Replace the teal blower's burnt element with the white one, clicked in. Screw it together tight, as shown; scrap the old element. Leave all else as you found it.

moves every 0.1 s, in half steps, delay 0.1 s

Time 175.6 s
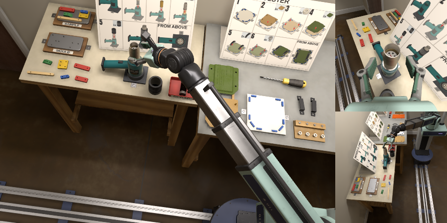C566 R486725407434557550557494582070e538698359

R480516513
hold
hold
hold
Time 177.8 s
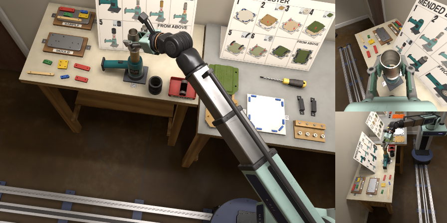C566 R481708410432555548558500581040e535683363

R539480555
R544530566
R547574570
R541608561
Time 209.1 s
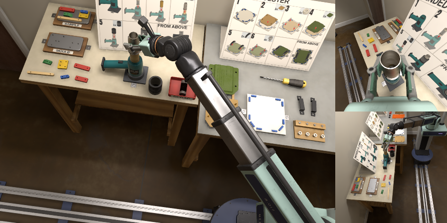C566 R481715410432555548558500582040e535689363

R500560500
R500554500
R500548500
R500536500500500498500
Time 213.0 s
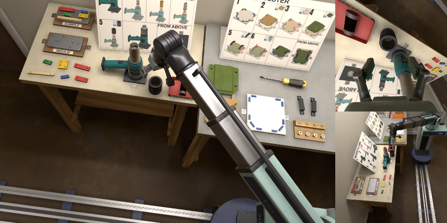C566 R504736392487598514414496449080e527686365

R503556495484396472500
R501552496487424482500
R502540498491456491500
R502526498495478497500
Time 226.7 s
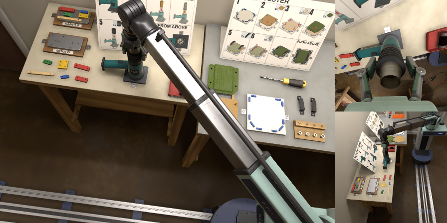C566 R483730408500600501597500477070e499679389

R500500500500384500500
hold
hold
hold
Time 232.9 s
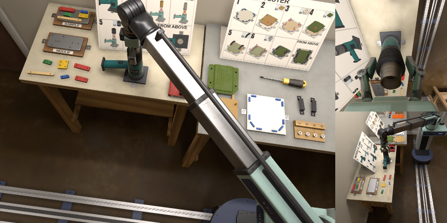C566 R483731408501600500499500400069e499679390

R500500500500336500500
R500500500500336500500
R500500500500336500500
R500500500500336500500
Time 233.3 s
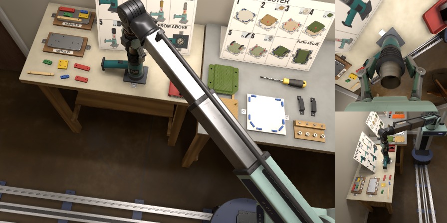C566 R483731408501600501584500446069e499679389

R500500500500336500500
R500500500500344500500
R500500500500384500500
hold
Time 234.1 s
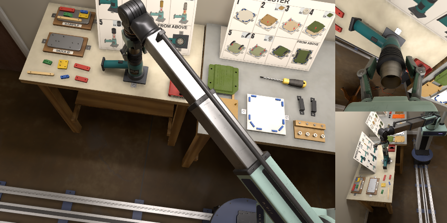C566 R483731408500600501588500548069e499679389

R500500500500500500460
R500500500500510500460
R500500500500552500460
R500500500500600500460
R500500500500638500490
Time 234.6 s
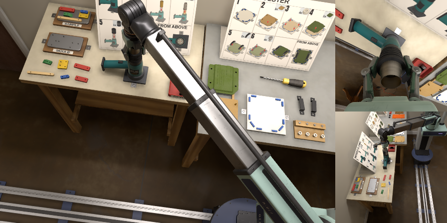C566 R483730408500600501591500542058e499679389

R500500500500656500490
R502500500500662500490
R502500500500664500500
R502500500500664500500
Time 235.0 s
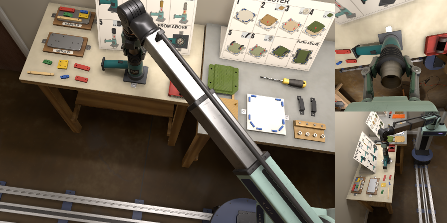C566 R483731408501600501594500465058e499679389

R502498500500664500500
R504498499500664500500
R504498499502664500500
R504498499502664500500
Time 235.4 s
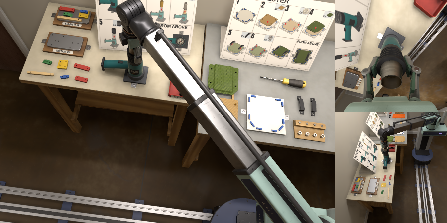C566 R483731408501600500531500405058e498679390

R504498497502664500500
R504498497500664498500
R504498497500666498500
R503498495500666498500
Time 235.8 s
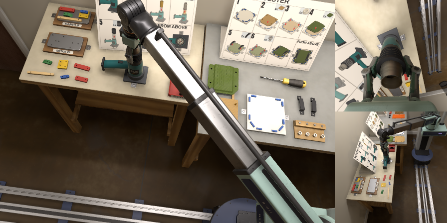C566 R483731409501600499446500416058e498679391

R503498495500664498500
R503498495500664498500
R503498495500664498500
R501498496500664498500
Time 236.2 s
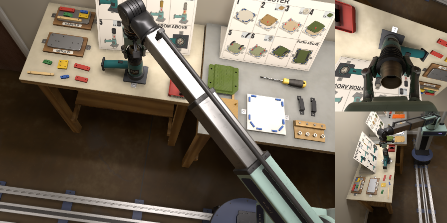C566 R483731409500600499400500491058e499679391

R501498496500664498500
R501498496500664498500
R499498496498664498500
R499496496498664500500
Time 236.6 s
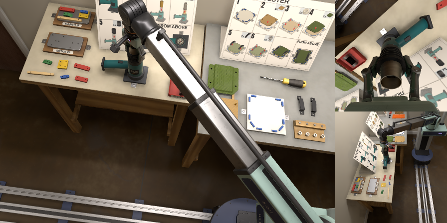C566 R483731409499600500431500572058e500679390

R499496496498664500500
R499496496498664500500
R500496498498656500500
R500496498498616500500
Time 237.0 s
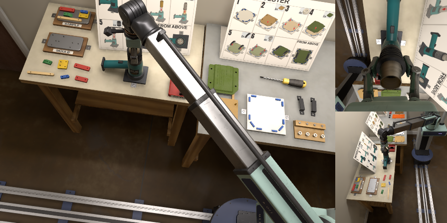C566 R483731409499600500524500597058e500679390

hold
hold
hold
hold
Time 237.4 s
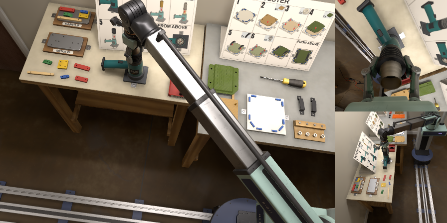C566 R483731408500600501559500581058e499679390

hold
R500496500500500500512
R500496500500492500500
R500496500500450500500
R500496500498400500500
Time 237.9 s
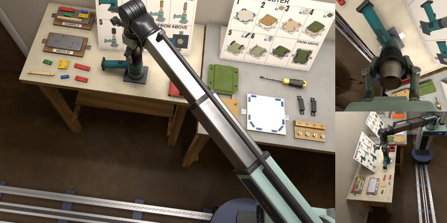C566 R483731408500600500559500581059e499679390

R500502500498362500500
R500502500498344500500
R500500500500338502500
R500500500500336502500
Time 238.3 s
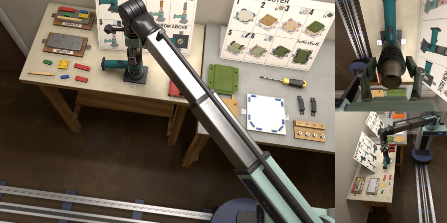C566 R483730408499600499501501600070e499679390

R500500500500336500500
R500500500500336500500
R500500500500336500500
R500500500500336500500
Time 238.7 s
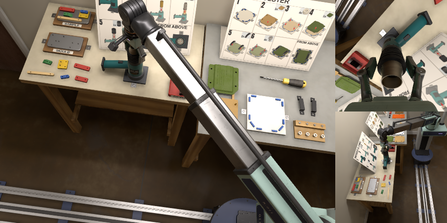C566 R483730408500600499423500563070e499679390

R500500500500336500500
R500500500500344500500
R500500500500384500500
hold
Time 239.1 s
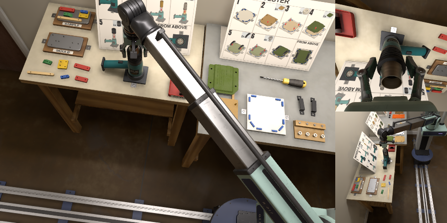C566 R483730408500600499402500480070e499679390

hold
hold
hold
hold
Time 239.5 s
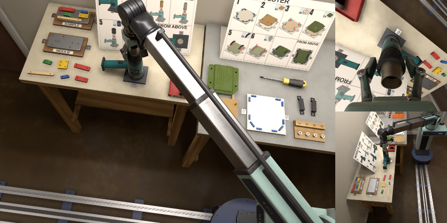C566 R483730408501600499412500453070e499679390

R500500500500500500460
R500500500500510500460
R500500500500552500460
R500500500500600500460
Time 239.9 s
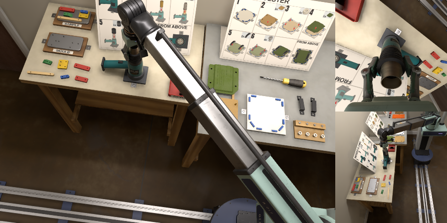C566 R483730408500600499411500455058e499679390

R500500500500638500490
R500500500500656500490
R502500500500662500490
R502500500500664500500
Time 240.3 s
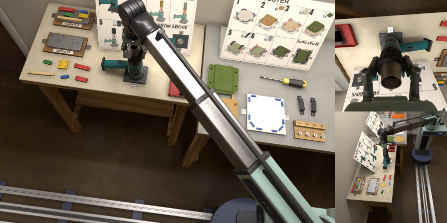C566 R483730408500600499403500524058e499679390

R502500500500664500500
R502500500500664500500
R502500500500664500500
R504500499500666500500
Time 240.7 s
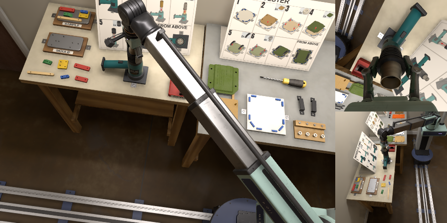C566 R483730408499600500458500591058e499679390

R502500498500668500500
R502500498498662500500
R502498498498622498500
R500500498500572500500
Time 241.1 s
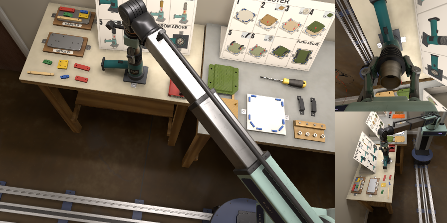C566 R483731409499600500541501591058e500679390

R500498500502534500490
R500498498500514500490
R500500500500506500490
hold
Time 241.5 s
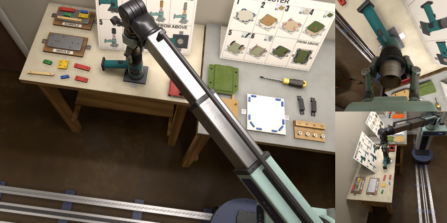C566 R483731408499600500559500581057e500679390

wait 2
R500500498500500500513
R500500498500490500500
R500500498500450500500
R500500500500402500500
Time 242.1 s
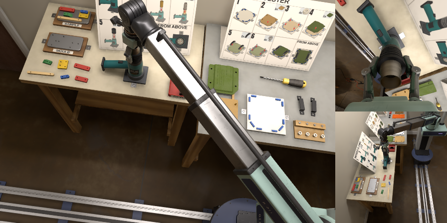C566 R483731408499600500559500581061e500679390

R500500502500362500500
R500500502500344500500
R500500500500338500500
R500500500500344500500
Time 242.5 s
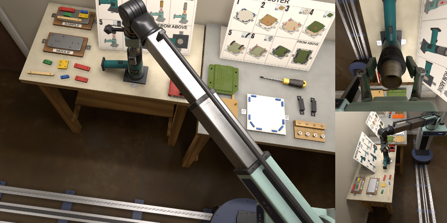C566 R483730408499600500501500600070e500679390

R500500500500386500500
R500500500500434500500
hold
hold
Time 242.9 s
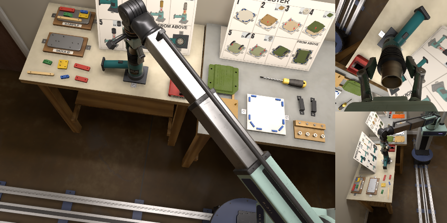C566 R483730408499600499437500578070e499679390

hold
hold
R500500500500502500460
R500500500500510500460
R500500500500552500460
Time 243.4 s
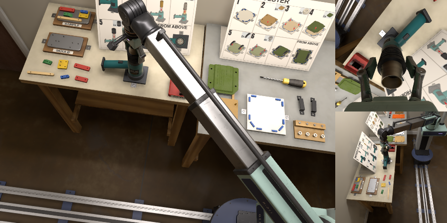C566 R483730408499600499434500575070e499679390

R500500500500600500460
R502500498498638500490
R502500498500658500490
R502500498500666500490
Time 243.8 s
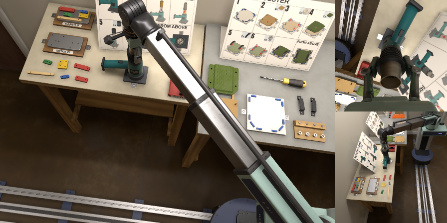C566 R483731409499600499468500595058e499679390

R500500498500660500490
R500500498498620500490
R498500500498572500490
R500498498500534500490
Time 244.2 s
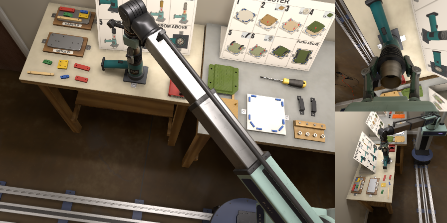C566 R483731409499600500548500588059e500679390

R500498498500514500490
R500500500500506500490
hold
hold
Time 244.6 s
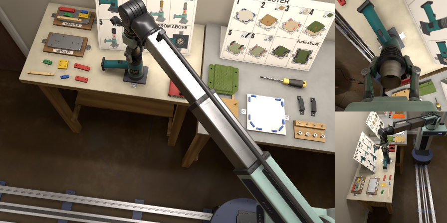C566 R483731408499600500559500580057e500679390

hold
hold
R500500498500502500527
hold
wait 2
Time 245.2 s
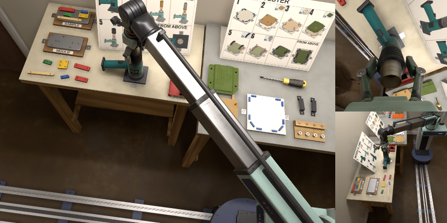C566 R483731408499600500560500580081e500679390

hold
hold
R500490502
R500474502
R500448500
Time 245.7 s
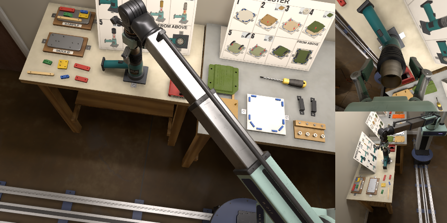C566 R483730408499600500560500580084e500679390

R500418500
R503394495507498507500
R510382486519498519500
R526384470534496535500
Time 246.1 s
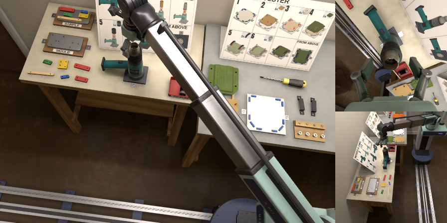C566 R483717408498600502560500580084e500669389

R545396447546494554500
R558410431551492567500
R565422421550492575500
R560434428540492567500
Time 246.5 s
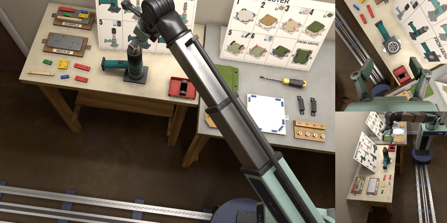C566 R490701400469592524557498582084e518658372

R548448442526494549500
R531464461514496528500
R515480480
hold
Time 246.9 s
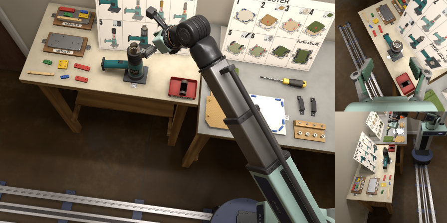C566 R497693391446577535555500583084e541659354

hold
hold
hold
hold
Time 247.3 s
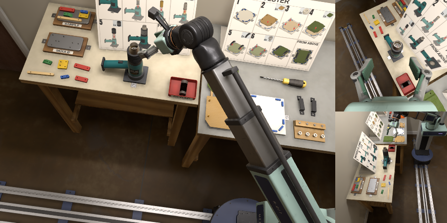C566 R498692391445576536555500584084e543659352

hold
hold
hold
hold
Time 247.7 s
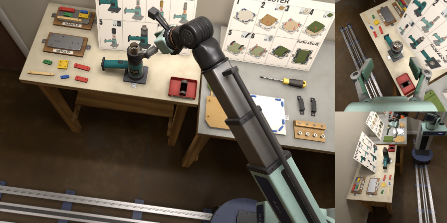C566 R498692391445576536555500584084e543659352

done
